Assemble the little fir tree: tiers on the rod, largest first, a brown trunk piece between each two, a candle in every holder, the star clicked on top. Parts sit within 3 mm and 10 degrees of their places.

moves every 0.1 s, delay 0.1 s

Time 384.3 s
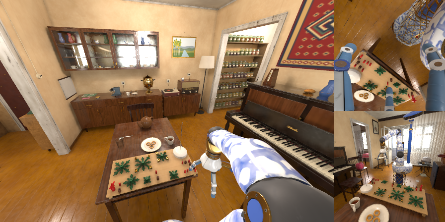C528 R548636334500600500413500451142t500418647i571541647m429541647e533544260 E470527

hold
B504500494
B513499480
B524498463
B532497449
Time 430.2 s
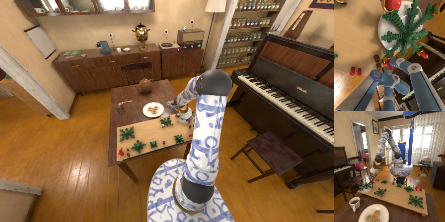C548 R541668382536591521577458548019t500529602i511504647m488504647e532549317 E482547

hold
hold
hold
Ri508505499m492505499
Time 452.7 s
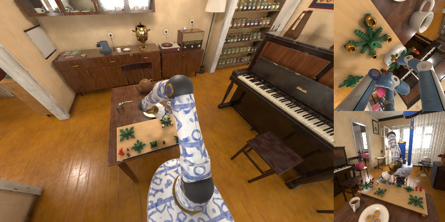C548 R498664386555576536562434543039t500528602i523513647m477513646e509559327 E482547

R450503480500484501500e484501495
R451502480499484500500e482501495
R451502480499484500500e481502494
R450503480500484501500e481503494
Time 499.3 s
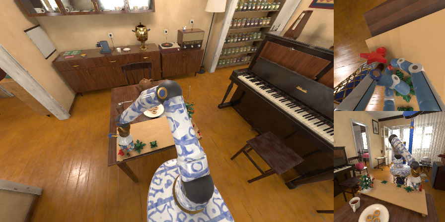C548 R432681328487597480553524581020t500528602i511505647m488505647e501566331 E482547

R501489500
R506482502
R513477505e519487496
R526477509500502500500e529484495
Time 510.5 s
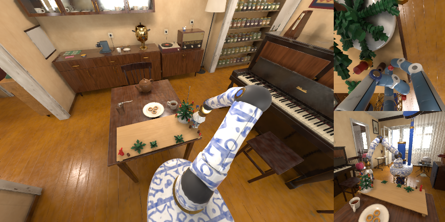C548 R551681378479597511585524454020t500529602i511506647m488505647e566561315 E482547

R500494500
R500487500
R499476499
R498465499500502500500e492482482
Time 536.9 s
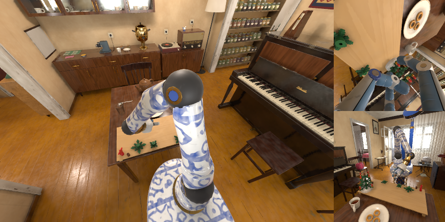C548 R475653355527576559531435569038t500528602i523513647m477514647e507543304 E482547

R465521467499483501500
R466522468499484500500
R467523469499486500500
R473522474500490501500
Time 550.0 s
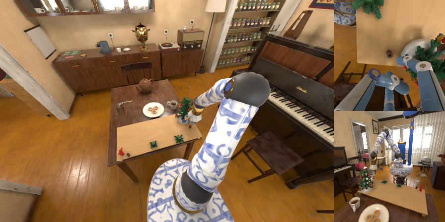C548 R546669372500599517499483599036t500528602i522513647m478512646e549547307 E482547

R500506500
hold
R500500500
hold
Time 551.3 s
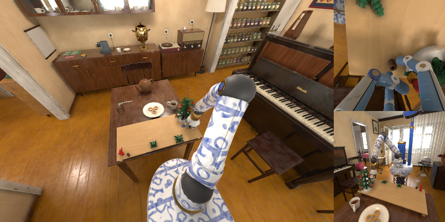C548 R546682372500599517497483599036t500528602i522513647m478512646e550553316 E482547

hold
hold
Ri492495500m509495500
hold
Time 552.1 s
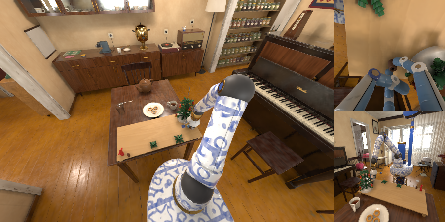C548 R546682372500599517497483598026t500528602i516508647m485508647e550553316 E482547

Ri491498497m508498498
Ri490499497m509498497
Ri490499496m510498496
Ri490500496m511498495
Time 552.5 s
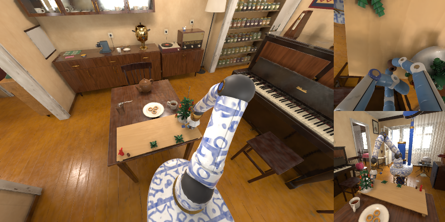C548 R546682372500599517497483598024t500528602i514507647m485508648e550553316 E482547

hold
hold
R500495500
R500488500
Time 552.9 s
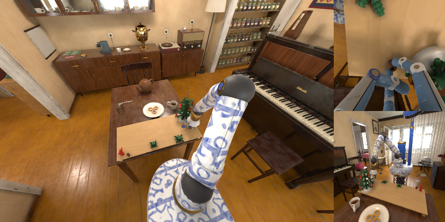C548 R546682372500599517497483598024t500528602i514507647m486507647e550553316 E482547

R499478500500501500500
R499468501500503500500
R498457503500507500500
R498450505500511500500
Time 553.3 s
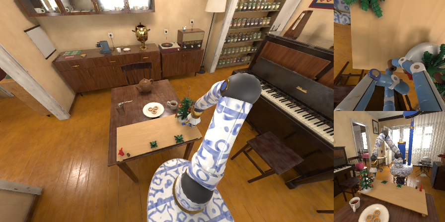C548 R545673373500598518499482598024t500528602i514507647m486507647e549548310 E482547

R497447506500513501500
R496446506500515501500
R496446506500517500500
R496446507500517500500
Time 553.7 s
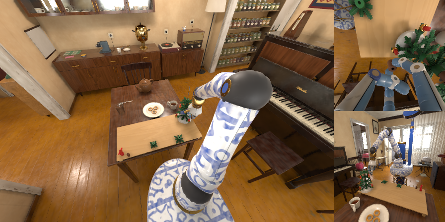C548 R544651375503598518518482597024t500528602i514507647m486507647e541541299 E482547

R496446508500517500500
R497446508500518500500
R496446509500518500500
R495446510499518500500e498500499
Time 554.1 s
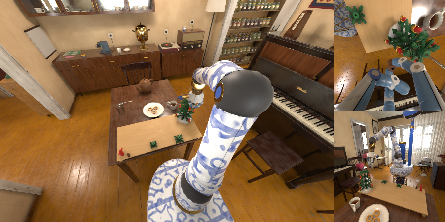C548 R543628378508598517542481589024t500528602i514507647m486508647e534537291 E482547

R495447514499517500500
R495450517500516500500
R492456522500513500500
R491465527500511500500
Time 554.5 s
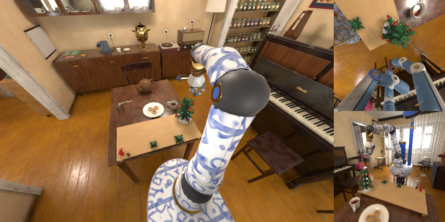C548 R541605383512598514562481576024t500528602i514507647m486508647e534537293 E482547

R491480531500508500500
R491493530
R493500524500502499500
R495502516
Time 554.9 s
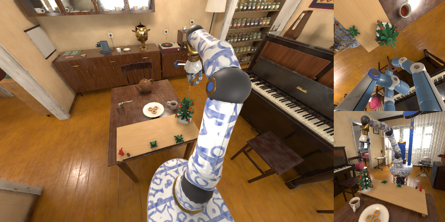C548 R537595395513598513570482569024t500528602i514507647m486508647e535543306 E482547

R498501508
hold
R500500500
hold
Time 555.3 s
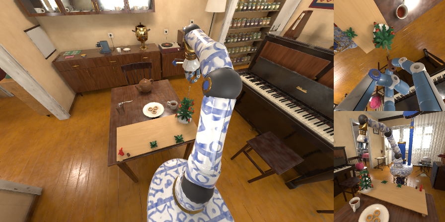C548 R536595399514598512571481568024t500528602i514507647m486508647e535546311 E482547

R500501500
R499505500
R499509500501500501500
R499511501
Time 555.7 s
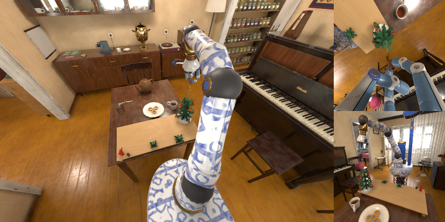C548 R535596399514598513571481568024t500528602i514507647m486508647e535545311 E482547

R500512500
R500511500
R500509500
R500512500
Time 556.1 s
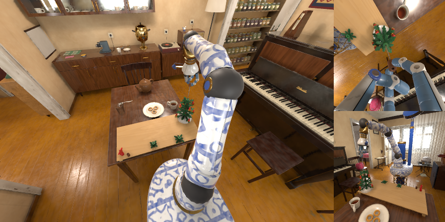C548 R535601399514598513571481568024t500528602i514507647m486508647e535545310 E482547

R500517500501499499500
R499514499504499495500
R498509499509500491500
R498507498512500488500
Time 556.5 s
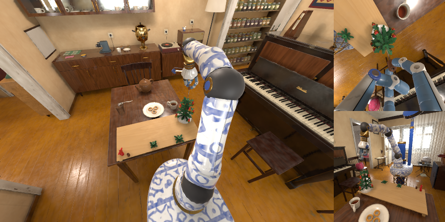C548 R535607399516597516570477568024t500528602i514507647m486508647e534544309 E482547

R498506498513500487500
R498506498513500487500
R499508499513500487500
R499511499513500487500
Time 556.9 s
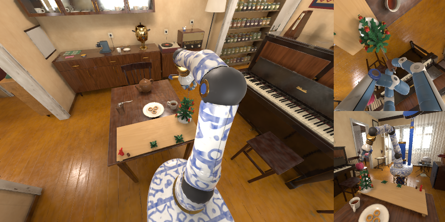C548 R535610399534588533564453561024t500528602i514507647m486508647e529540300 E482547

R499515499512500488500
R499527499507500493500e498502505
R499538500e502506515
R500536501
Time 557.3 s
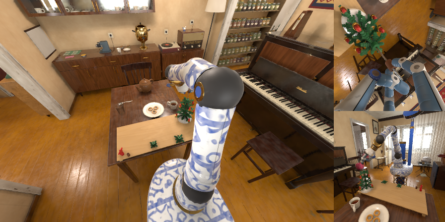C548 R535617399547576545555435553023t500528602i514507647m486508647e526539299 E482547

R499526500
R500516499
R500510500
hold
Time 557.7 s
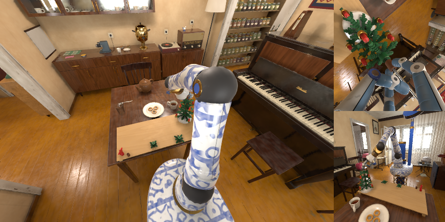C548 R535629399547576545555435553024t500528602i514507647m486507647e526541304 E482547

hold
hold
Ri508505499m491505500
Rm492505499
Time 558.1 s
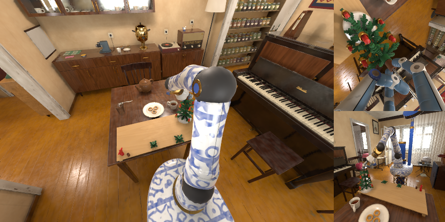C548 R535630399547576545555435553024t500528602i513507647m486507647e526541304 E482547

Ri508505498m492505498
Ri509505500m493504500
Ri504502501m497502501
Rm500501501
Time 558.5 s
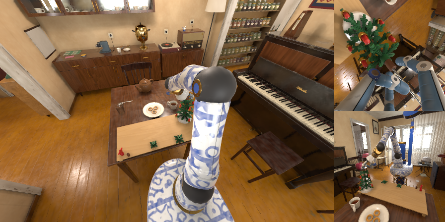C548 R535630399547576545555435553037t500528602i522512645m477513646e526541304 E482547

Ri499500501
hold
hold
R497498497
R494497493
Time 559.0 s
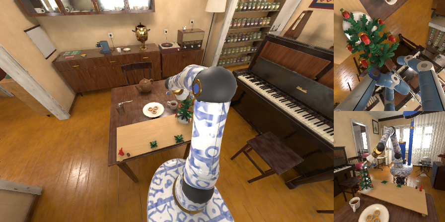C548 R535630399547576545555435553038t500528602i523514646m477514647e526541304 E482547

R488495486500501500500
R484497479500503500500
R482505473500508500500
R484514469500513500500
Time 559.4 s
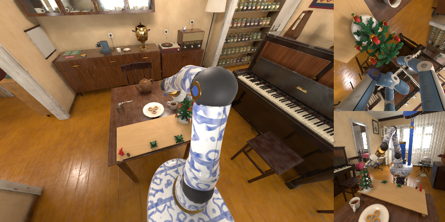C548 R529629392548576544556435551038t500528602i523514646m477514647e524539300 E482547

R487520469499517500500
R490523471499518500500
R492524475499518500500
R493524477499518500500
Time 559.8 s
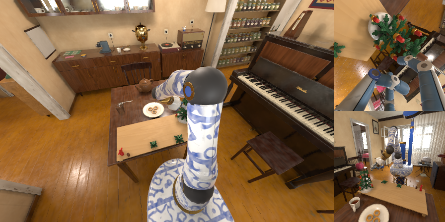C548 R524638379557576532567435536038t500528602i523514646m477514647e520540302 E482547

R495524478499519500500
R496523478500519500500
R496523479500518500500e495511519
R496524479499518501500
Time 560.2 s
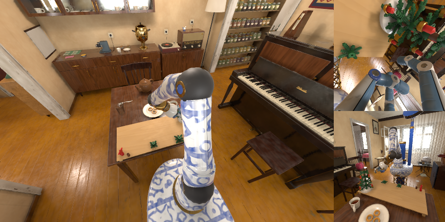C548 R522648369564575515574434516038t500528602i523514646m477514647e516545310 E482547

R496525479499518501500
R496526478500518500500
R496528477500517500500
R497529477499517501500
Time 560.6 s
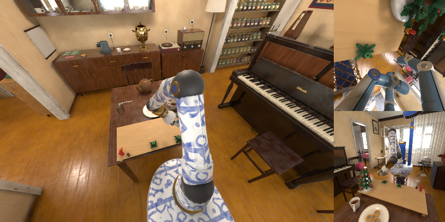C548 R520659359565576498576435496038t500528602i523514646m477514647e514550318 E482547

R498529480499514501500
R498527484500510501500
R498521491500506500500e499512513
R499513497
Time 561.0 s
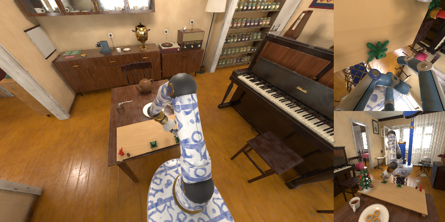C548 R519671351564576485574435483038t500528602i523514646m477514647e511556325 E482547

R500506500
R500502500
hold
hold
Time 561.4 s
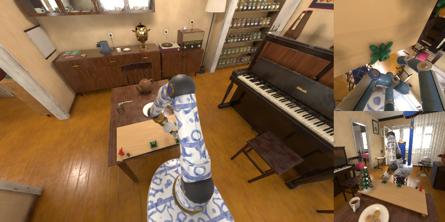C548 R519674351563576485574435482038t500528602i523514646m477514647e511559327 E482547

R500504500500500501500
R500510500
R500516500
R500519500500499501500
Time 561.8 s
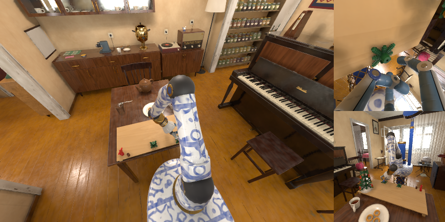C548 R519677351563576484574435482038t500528602i523514646m477514647e511560328 E482547

R500516500e490508504
R500511499e489505501
hold
R500501500
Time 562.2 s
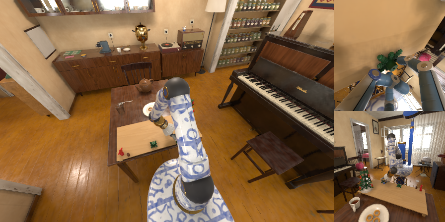C548 R519683350562577485575436483038t500528602i523514646m477514647e507563331 E482547

hold
hold
Ri492495500m508495500
hold
hold
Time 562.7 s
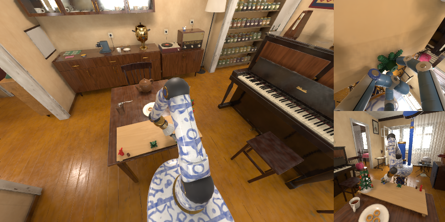C548 R519683351562577485575436483033t500528602i520512647m480512647e507563331 E482547

hold
Ri496498499m504498499
Ri494497499m506497499
Ri492496498m507496498
Ri491496497m508496497
Ri490496496m509496496
Ri489497495m510497495
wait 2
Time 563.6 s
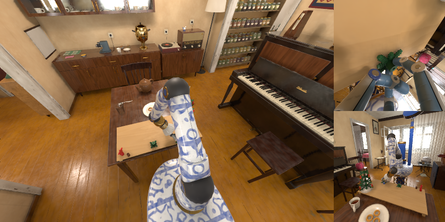C548 R519682351562577485575436483026t500528602i516508647m484508647e507563331 E482547

R500495500
R500488501
R501477503500499500500
R502466506500497500500
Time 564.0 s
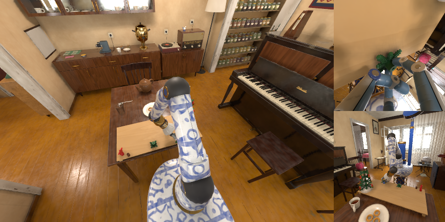C548 R519680351562577485575436483026t500528602i515507647m484507647e507562329 E482547

R503457512500494499500
R505451517500490499500
R506449521500487499500
R506449522500486499500e513479473
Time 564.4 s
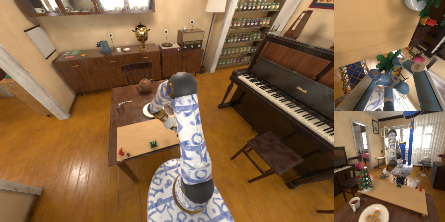C548 R520663356563577491576436490025t500528602i515507647m484507647e511552319 E482547

R506449523500485499500e513481474
R507450524500484499500
R507450524500483499500
R507450524500482499500
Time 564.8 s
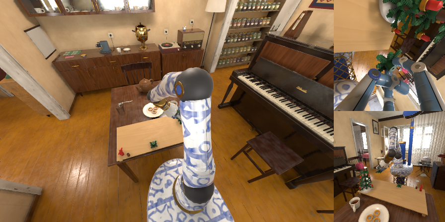C548 R523641366564577506577436507026t500528602i515507647m484507647e516543307 E482547

R508450524500482499500
R508450525501483499500
R509451526501484499500
R509452526501484499500
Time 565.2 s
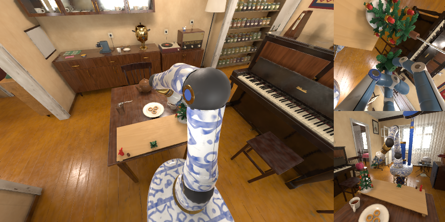C548 R526620377561577522572436526026t500528602i515507647m484507647e520538296 E482547

R511454528500485499500
R512459530500487499500
R513471530501489500500
R513482528501492500500
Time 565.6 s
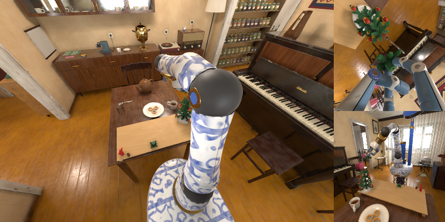C548 R530600389555576534564435541026t500528602i515507647m484507647e522537292 E482547

R510492521501495499500
R507499514501497499500
R504501506
hold
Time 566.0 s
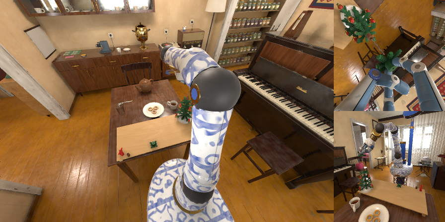C548 R535596398552576539560435546026t500528602i515507647m484507647e523538296 E482547

hold
hold
hold
R500505501500500501500
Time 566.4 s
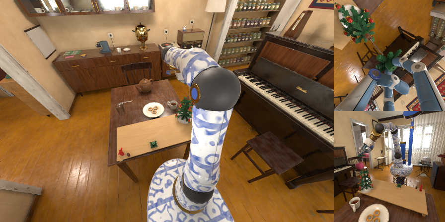C548 R535596399552576540560435546025t500528602i515507647m484507647e523538296 E482547

R500510501
R500512501
R499511500
R499510500
